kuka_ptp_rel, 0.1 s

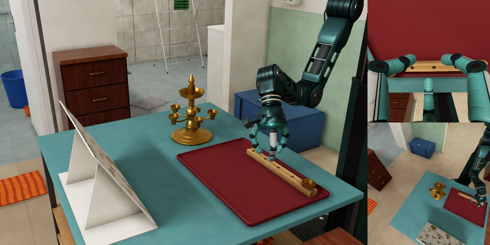R joints -35 26 98 28 -94 146, 425 310 106, -4 0 -100, -17 -98 1, 52, tips 0 -34 152, 29 17 152, -30 17 152. Torso joints 722. Base. Camera 809 1338 677, -9 -91 -40, -99 11 -1

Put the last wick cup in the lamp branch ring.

PTP_REL {A1 -3.15, A2 -0.43, A3 -0.55, A4 0.23, A5 1.08, A6 -0.42}
